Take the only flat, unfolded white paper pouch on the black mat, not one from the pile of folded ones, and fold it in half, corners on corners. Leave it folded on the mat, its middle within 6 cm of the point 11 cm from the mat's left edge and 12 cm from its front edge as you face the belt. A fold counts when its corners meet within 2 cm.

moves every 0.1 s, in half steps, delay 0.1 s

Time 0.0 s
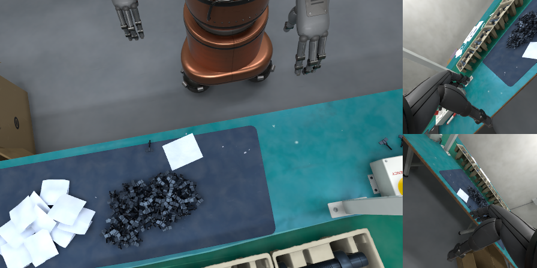C573 R454628363501600500517500401081t513490603i518589604m503590605r489590602e442525438 L539608324499600500484500599081t513510603i518411604m503411605r489410602e543535421

hold
R505504488498498500500
R509510467498496500500
R515518444498494502500 L500500500
R522524428496492502500
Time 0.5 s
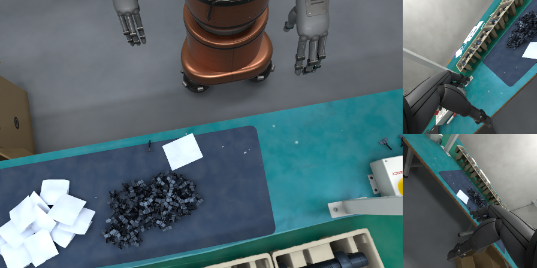C573 R456630356500600499520499402081t513490603i518589604m503590605r489590602e443527431 L539609324499600500484500599081t513510603i518411604m503411605r489410602e543535421

R525526420496492500500
R523528418496494500500
R521530418494494503500
R525532418494492503500
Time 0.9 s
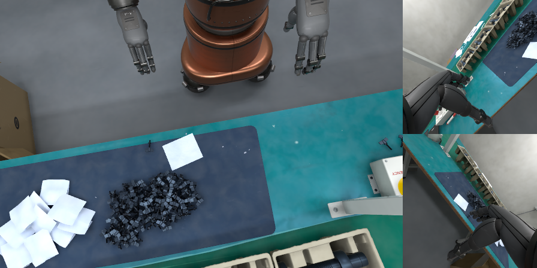C573 R462637338499600496525497403081t513490603i518589604m503590605r489590602e445534414 L539609324499600500484500599081t513510603i518411604m503411605r489410602e543535421

R523534420496492500500
R521536422496494500500
R522538424496494502500
R526540424494492503500
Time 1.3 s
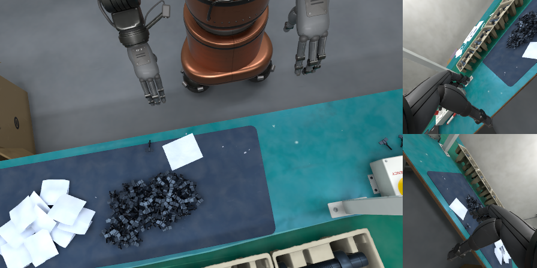C573 R467645321498600494530495405081t513490603i518589604m503590605r489590602e447545400 L539609324499600500484500599081t513510603i518411604m503411605r489410602e543535421

R522546426494494501500
R520550428496494500500
R518556434496492502500
R519562440496492502500
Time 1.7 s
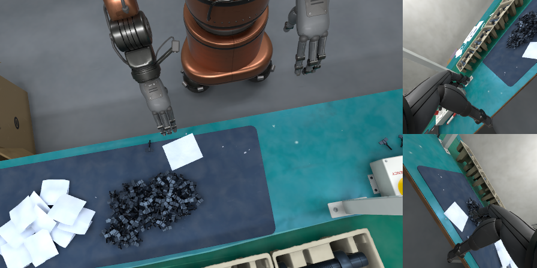C573 R472656305498600491535492407081t513490603i518589604m503590605r489590602e448560388 L539609324499600500484500599081t513510603i518411604m503411605r489410602e543535421

R516556452494494501500
R507544469494494501500
R503526486
R502510496498498500500
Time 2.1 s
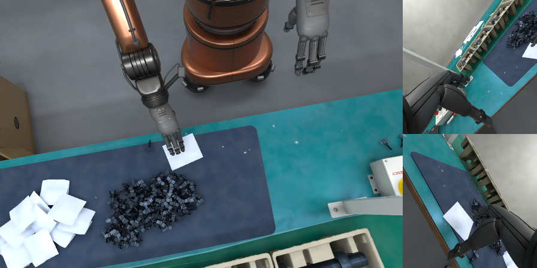C573 R474666298498599488539490409081t513490603i518589604m503590605r489590602e448573383 L539609324499600500484500599081t513510603i518411604m503411605r489410602e543535421

hold
hold
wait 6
R500504500
R502508500
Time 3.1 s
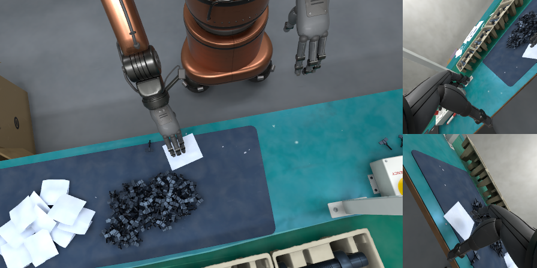C573 R474666298498599488539489409081t513490603i518589604m503590605r489590602e448573382 L539609324499600500484500599081t513510603i518411604m503411605r489410602e543535421

R502510500
R502510500
R500512500
R500510500
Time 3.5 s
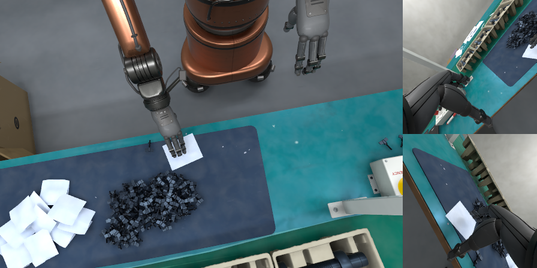C573 R475669298498599488540489409081t513490603i518589604m503590605r489590602e448575382 L539609324499600500484500599081t513510603i518411604m503411605r489410602e543535421

R500510500
R502510500
R502510500
R502510500
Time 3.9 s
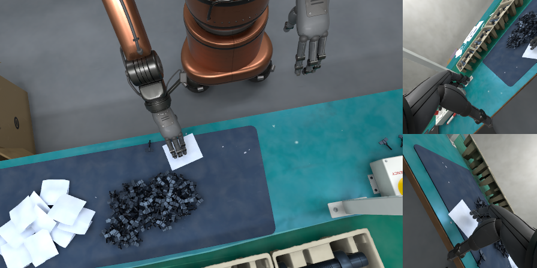C573 R475671297498599488539489409081t513490603i518589604m503590605r489590602e449577381 L539609324499600500484500599081t513510603i518411604m503411605r489410602e543535421

R502510502
R500510502
R502508500
hold
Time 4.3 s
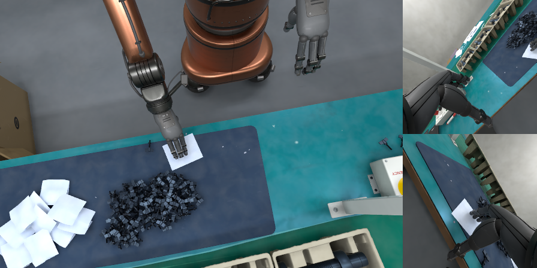C573 R475673298498599487539489409081t513490603i518589604m503590605r489590602e449578381 L539609324499600500484500599081t513510603i518411604m503411605r489410602e543535421

R500498500
hold
hold
R500500502
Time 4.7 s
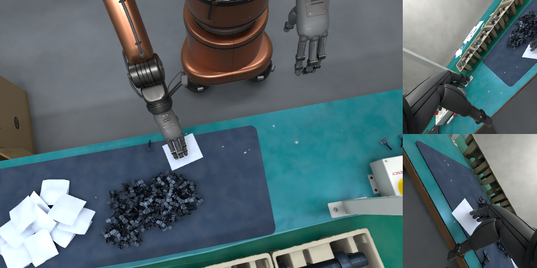C573 R475673297498599487539489409081t513490603i518589604m503590605r489590602e449578381 L539609324499600500484500599081t513510603i518411604m503411605r489410602e543535421

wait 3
R500500500
R500502500
R500504504
R501506512500504502500
R502506520502510502500
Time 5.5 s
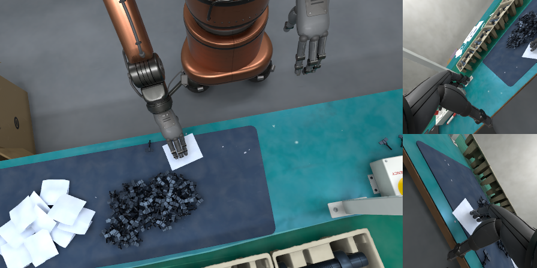C573 R475674298498599487538489408081t513490603i518590604m503592605r489590602e450577381 L539609324499600500484500599081t513510603i518411604m503411605r489410602e543535421

R502504526502512500500
R500506528502510500500m501496501
R500506526502510500500i500497501m501495501
R500508526502512500500m501494501
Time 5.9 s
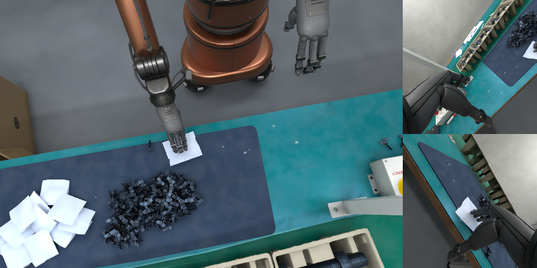C573 R475674303497599487531488406081t513490603i518592603m503594604r489590602e457572381 L539609324499600500484500599081t513510603i518411604m503411605r489410602e543535421

R500508528502512502500i500496502m501493502
R500508528504510502500m501492502
R498510528504510502500i500495502m501491502
R498512528504512500500i500495502m501491502
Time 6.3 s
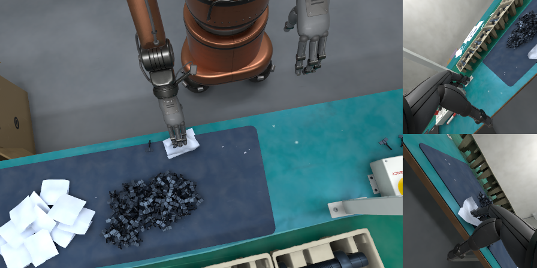C573 R476674307496599486523488404081t513490603i518591603m503593605r490591602e463568381 L539609324499600500484500599081t513510603i518411604m503411605r489410602e543535421

R499514530504512500500i500494502m501490502
R499514532506510501500m501489502
R497514532
R494512529i500493503m500487502r500498501
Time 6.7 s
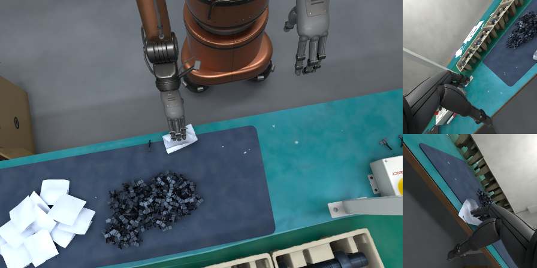C573 R476674312495599486517487402081t513490603i518591603m503594605r490592602e467565382 L539609324499600500484500599081t513510603i518411604m503411605r489410602e543535421

R496512520
Ri500492503m500486502r500497501
hold
hold
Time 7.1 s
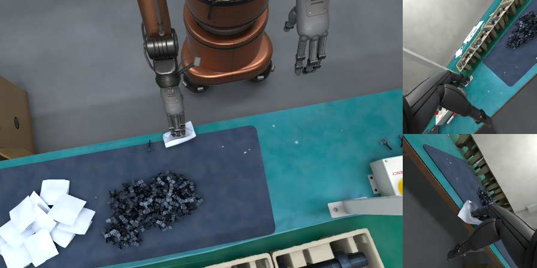C573 R475674313495599486517487402081t513490603i518587605m503589605r490590602e467565382 L539609324499600500484500599081t513510603i518411604m503411605r489410602e543535421

R497514508i500496501m501489501
Ri500497501
R500500500502500500500
R498502502504500500500m501490501
R498504504506500499500i500499500r500501500
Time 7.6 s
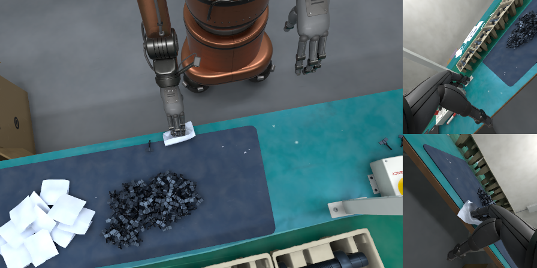C573 R475674313495599486517487402081t513490603i518585606m504584606r490589603e467564382 L539609324499600500484500599081t513510603i518411604m503411605r489410602e543535421

R498496504i500501500m500496501
R498492502i499502499m500497501
R500494500i499504499m500500501
Ri500505499m500504500
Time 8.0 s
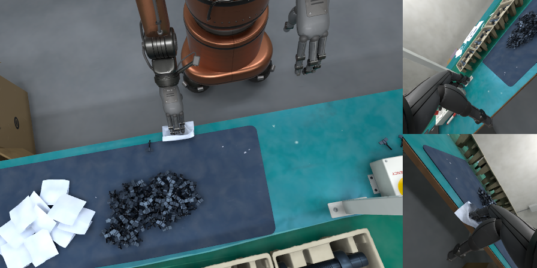C573 R475673314495599488517489402081t513489603i518584606m504581606r490590602e466563383 L539609324499600500484500599081t513510603i518411604m503411605r489410602e543535421

Rm500507499
Rm500507499
hold
Ri500501500
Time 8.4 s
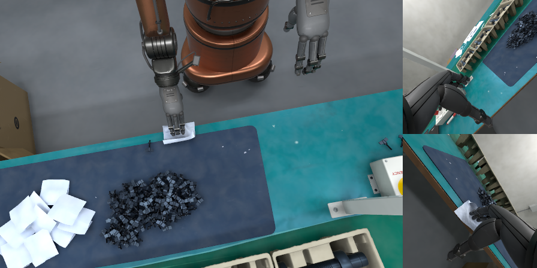C573 R475673314495599489517490402081t513489603i518588604m504588606r490590602e467563383 L539609324499600500484500599081t513510603i518411604m503411605r489410602e543535421

hold
hold
hold
hold
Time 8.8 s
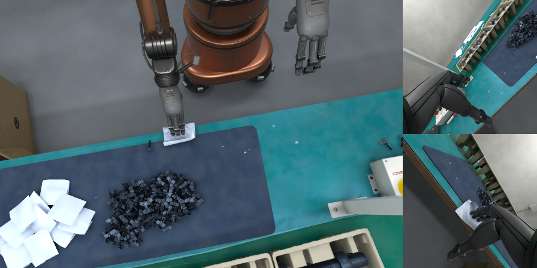C573 R475673314495599489517490402081t513489603i518589604m504589606r490590602e467563383 L539609324499600500484500599081t513510603i518411604m503411605r489410602e543535421

Lt509494502i500496498m500498500
Lt536473499i501487494m500491498r500496499
Lt550447486i503474484m500478494r499488496
Lt539428469i504474481m500471487r497477487
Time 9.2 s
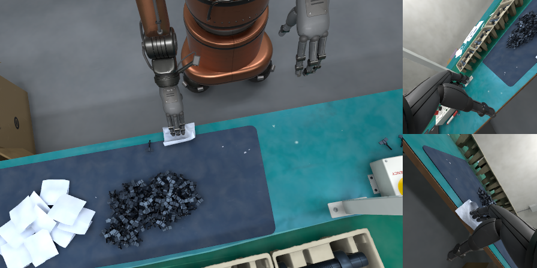C573 R475673314495599489517489402081t513489603i518589604m504589606r490590602e467563383 L539609324499600500484500599076t545489603i519400599m503401604r489405601e543535421

Lt503425460i504480483m500475487r496475483
Lt487450470m500484489r497482486
Lt483474485i501497497m500493494r499494495
Lt491494498i501500500m500501500
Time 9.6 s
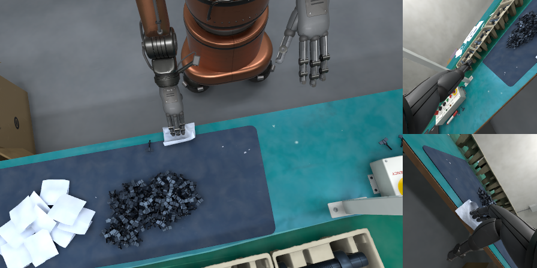C573 R475673314495599489517489402081t513489603i518589604m504589606r490590602e467563383 L539609324499600500484500599026t553417564i522381584m503375590r486381585e543535421

Lt495503507i501509508m500534516r501518512
Lt491510512i502517513m501577504r503557514
Lt484515514i502521515m501584471r505582485
Lt481515509i501514509m501556450r505568457
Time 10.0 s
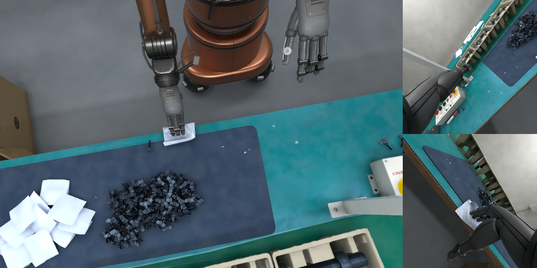C573 R475673314495599489517489402081t513489603i518589604m504589606r490590602e467563383 L539609324499600500484500599000t542424575i524396596m504447596r489436599e543535421

Lt485510504i500509504m500519459r503532450
Lt492504501i500506503r501505471
Lt498502501i500504502m500500495
L498500500t500502501m500500498r500500497
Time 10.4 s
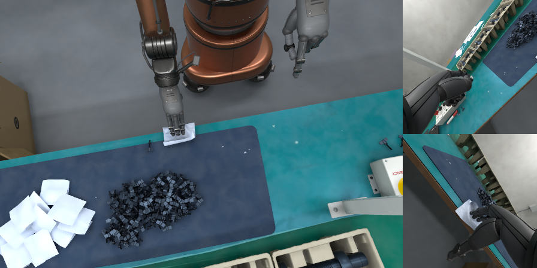C573 R475673314495599489517489402081t513489603i518589604m504589606r490590602e467563383 L539609324499600500484500599000t527432579i524406602m504466555r492468551e543535421

R498494502496496500500 L486514499498512500500t500502500
R496488502490490497500 L470534497494526503500t500502500r500500499
R494490503486486495500 L455556494492534503500
R494494503486484495500 L443570491494534503500
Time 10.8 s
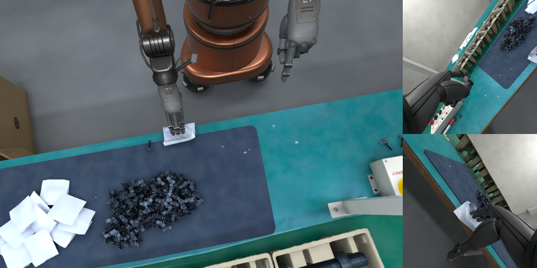C573 R475671314498598482523483404081t513489603i518589604m504589606r490590602e461563383 L533615323498600497500503600000t528435579i524407602m504466554r492469549e546537418

R494498501486484495500 L437578489494534503500
R494504501488486495500 L439578489492534503500
R494508501488486495500 L441578489492536503500
R492506499486486495500 L441578489492536505500
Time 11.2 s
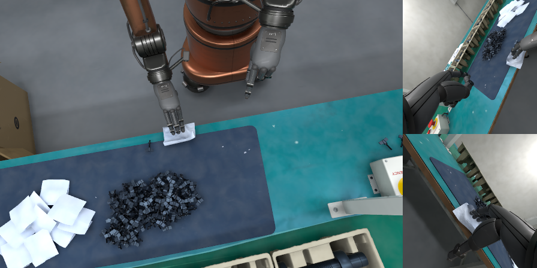C573 R474672314504596472532473409081t513489603i518589604m504589606r490590602e453566384 L519632320496600493525508596000t528435579i524407602m504466554r492469549e549546408

R492506499485484493500 L443582487494534504500
R494506499487484493500 L445582487494534503500
R496506498492490497500 L447584487492534503500
L448586484492536503500
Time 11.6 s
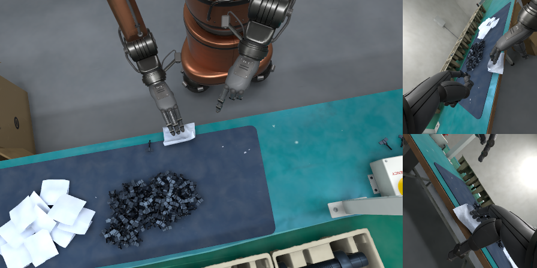C573 R472673313511593465540463416081t513489603i518589604m504589606r490590603e446571384 L507650317491599490549513586000t528435579i524407602m504466554r492469549e554563397

L452588484492536503500
L456588484494534504500
L467574485494534504500
L481552488492534503500
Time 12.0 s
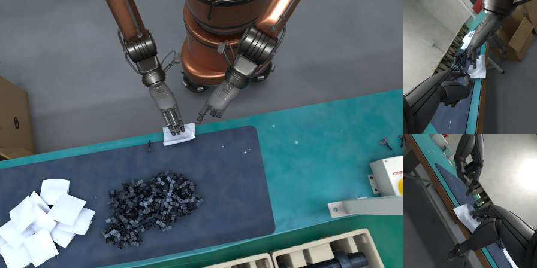C573 R473673313511593464540463416081t513489603i518589604m504589606r490590603e446571384 L498668313486598488569518570000t528435579i524407602m504466554r492469549e561590389

L493526493494522503500
L498508498
R498498502
hold
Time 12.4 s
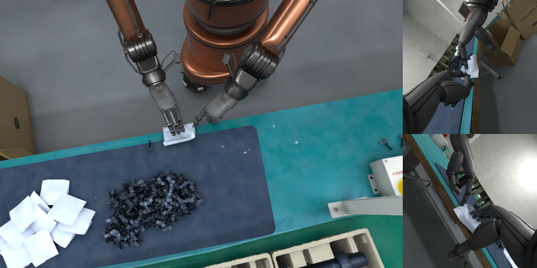C573 R473673313511593464540463416081t513489603i518589604m504589606r490590603e446571384 L497672312484598487575521563000t528435579i524407602m504466554r492469549e564599389

hold
hold
L500498502500502500500
hold
hold
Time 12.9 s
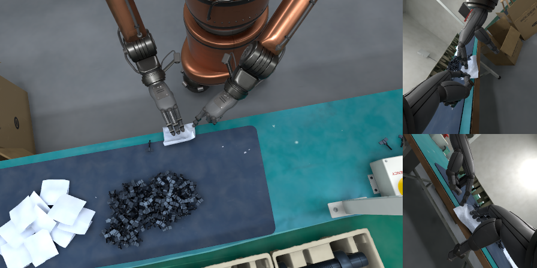C573 R472673313511593464540463416081t513489603i518589604m504589606r490590603e446571384 L497672312484598487576521562000t528435579i524407602m504466554r492469549e564599389

L498498500
hold
hold
L496504494
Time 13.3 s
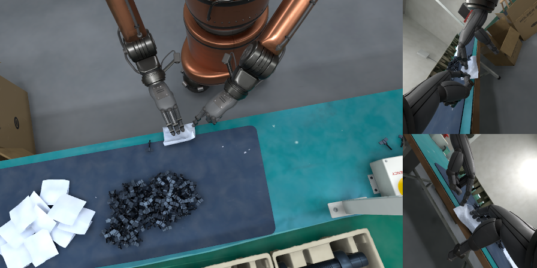C573 R472673313511593464540463416081t513489603i518589604m504589606r490590603e446571384 L497672312484598487576521562000t528435579i524407602m504466554r492469549e564599389

L491510489500498500500
L491512491
L494512497
hold
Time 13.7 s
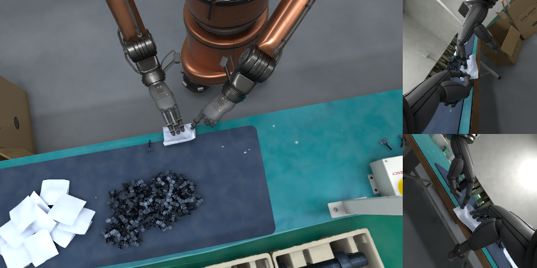C573 R472673313511593464540463416081t513489603i518589604m504589606r490590603e446571384 L495674311484598487575521563000t528435579i524407602m504466554r492469549e560603389

L500502500
hold
Li500501500
hold
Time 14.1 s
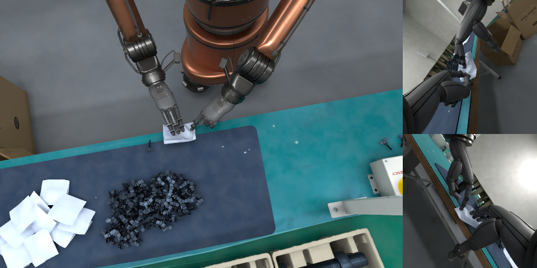C573 R472673313511593464540463416081t513489603i518589604m504589606r490590603e446571384 L495674310484598487575521563000t528435579i524407602m504466554r492469549e560603389

hold
hold
L500502500
hold
L498502500
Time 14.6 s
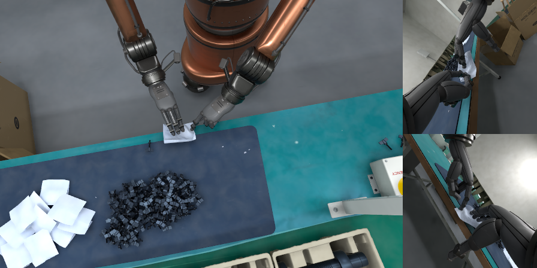C573 R472673313511593464540463416081t513489603i518589604m504589606r490590603e446571384 L495675310484598487575521563000t528435579i524408602m504466554r492469549e560604389

L498502500
hold
L500502500
hold
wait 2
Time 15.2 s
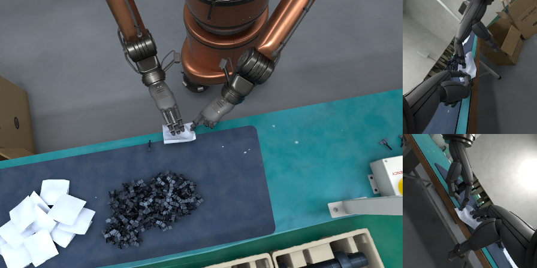C573 R472673313511593464540463416081t513489603i518589604m504589606r490590603e446571384 L495675310484598487575521563000t528435579i524408602m504466554r492469549e560604389

R502506496500498500500
R501512490498496500500 L500504500
R503512484498496500500
R506508479500496500500 L500502500
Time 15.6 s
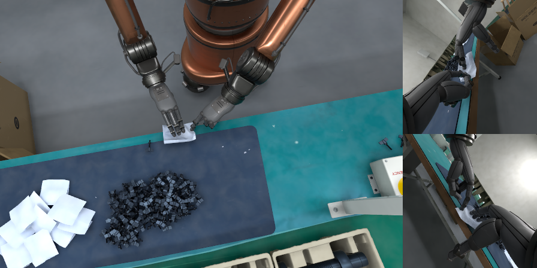C573 R473674312511593464542463417081t513489603i518589604m504589606r490590603e446574383 L495675310484598486575521563000t528435579i524408602m504466554r492469549e560604389

R508504475500496500500
R508504473500496498500m499500499
R508502475500496498500
R506500479500498500500m499501499 Li499501500
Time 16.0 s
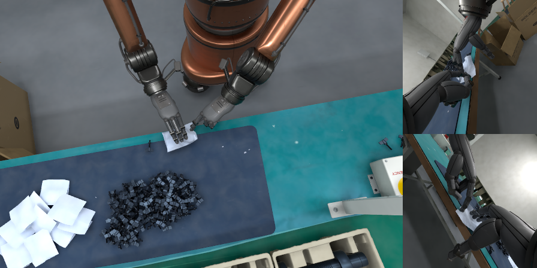C573 R474676306513592464544462418081t513489603i518589604m503589605r490590603e446578382 L495675310484598487575521563000t528435579i524407602m504466554r492469549e560604389

R505500488 L500502500
Rm500502500
L500502500
hold
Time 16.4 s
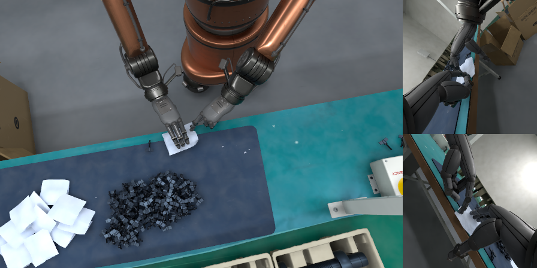C573 R475676304513592464544462419081t513489603i518589604m503589605r490590603e446579382 L495675310484598487575521563000t528435579i524407601m504466554r492469549e560604389

L500502500i500502501
hold
R500500498m501501500
R500502498 L500504500
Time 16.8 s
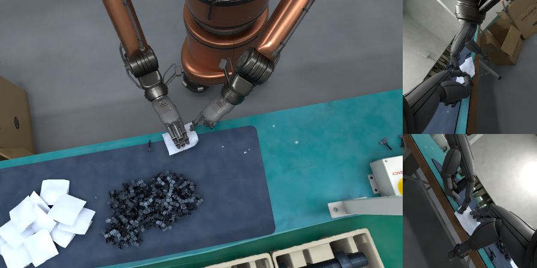C573 R475676304513592464544462419081t513489603i518589604m503590605r490590603e446579382 L495675310484598487575521563000t528435579i524407601m504466554r492469549e560604389

hold
Li500502501
Rm500500501 L500502500
Li499503502
R500494500502500502500
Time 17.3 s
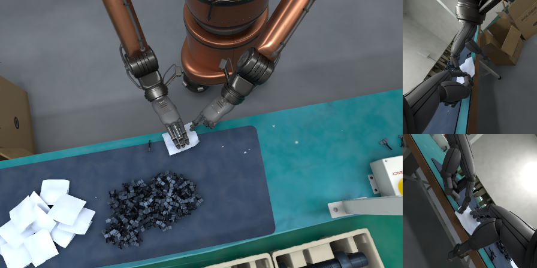C573 R475676304513592464544462419081t513489603i518589604m504590605r490590603e446579381 L495675310483598486575521563000t528435579i524407602m504466554r492469549e560604389

R502486500506502501500m500499500
R504476496512506503500 L502498502
R503472492517510507500 L504486504
R503472484519512508500 L519468510
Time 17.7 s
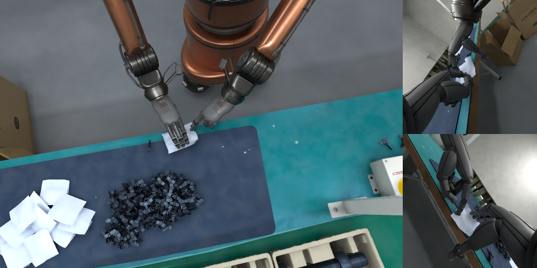C573 R476672303510595470542468415081t513489603i518589604m504589606r490590603e449574382 L495674310484598487575521563000t528435579i524408603m504466554r492469549e561603389

R502480476521512506500 L538454523i500500499
R502488478514510505500 L540462525500500500500i501498499
L521482514
R502498498502500502500
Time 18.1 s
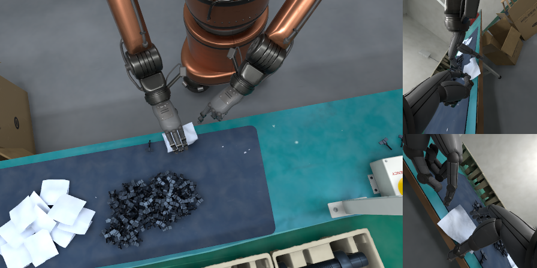C573 R476669300504598481537481409081t513489603i518589604m504589606r490590603e451572382 L502667314484598486575521563000t528435579i524409602m504466554r492469549e570593390

hold
R500498500500500500500
hold
R502504502500502498500 L504498502
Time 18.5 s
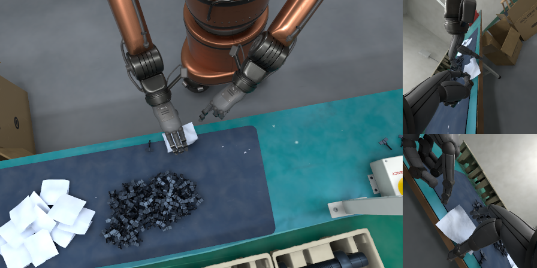C573 R476669300504598481537481409081t513489603i518589604m504589606r490590603e451572382 L502667314484598487575521563000t528435579i524408602m504466554r492469549e569593390

R502516502500506496500 L512496503
R504520506500510496500 L518494502
R505516510500514498500 L520494502
R505510516500516498500 L518496504
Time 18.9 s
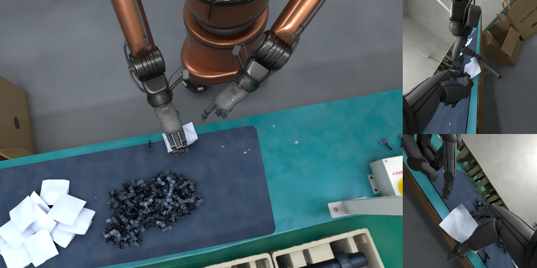C573 R477672300505598481532480407081t513489603i518589604m504589606r490590603e457573380 L504666315484598487575521562000t528435579i524408602m504466554r492469549e573592390

R504504522500516500500 L518496504
R500500526500516500500 L514496503
R498498528500516500500
R500496522498512500500
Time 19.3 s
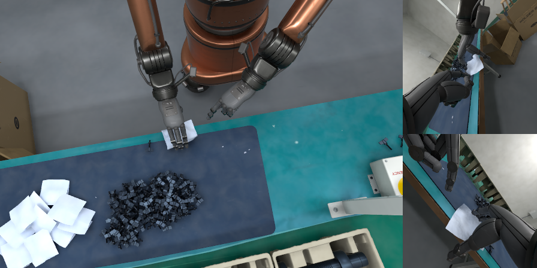C573 R477673305503598481520480404081t513489603i518589604m504589606r490590603e465568381 L508666315484598487575521562000t528435579i524408602m504466554r492469549e575591391

R501490508492506499500
R500484500486502497500
R496484504480500498500
R497492512476498498500
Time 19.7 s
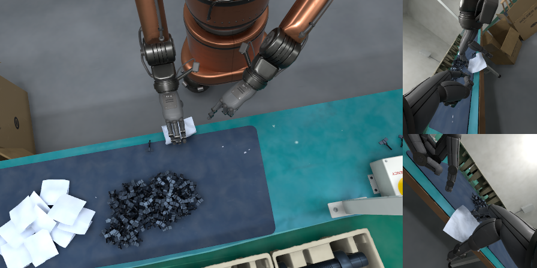C573 R477671307503596473516473405081t513489603i518589604m504589606r490590603e467567381 L508666315484598487575521562000t528435579i524408602m504466554r492469549e575591391

R496504524474498496500
R493516531473500494500
R493524531473500494500
R496526522476498496500
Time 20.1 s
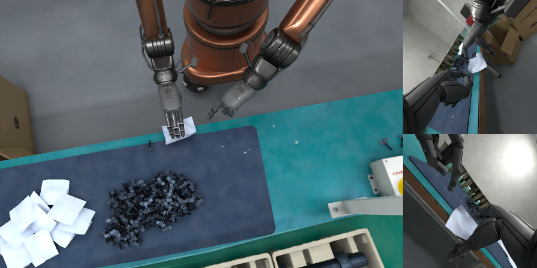C573 R475672311506589455515454412081t513489603i518589604m504589606r490590603e466572379 L508666315484598487575521562000t528435579i524408602m504466554r492469549e575591391

R499524510478500498500e503548486
R500518504484500497500
hold
hold
